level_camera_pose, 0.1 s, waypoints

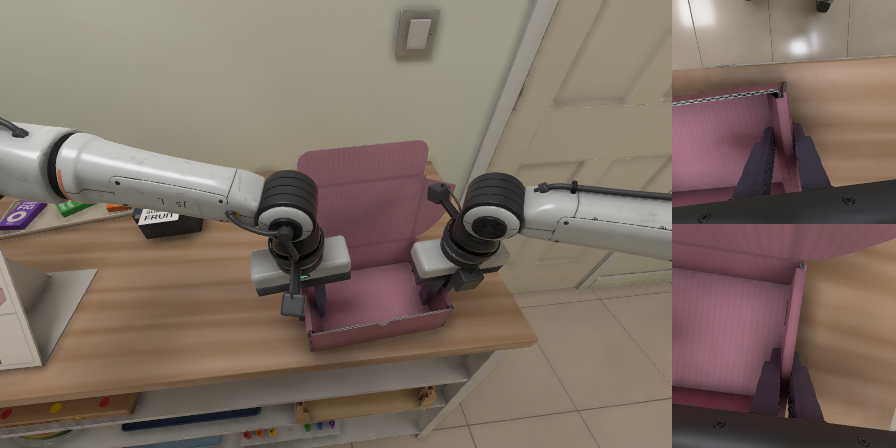R 173 483 299, -3 99 16, 98 0 19, 9. L -43 472 265, 3 100 8, -98 5 -19, 23. Base. Head 6 45. Camera 499, 0 70 71, 100 0 0
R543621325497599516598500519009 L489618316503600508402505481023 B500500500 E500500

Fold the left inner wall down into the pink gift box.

R544621325498599517598498519000 L489618316501600508402503481014 E499500
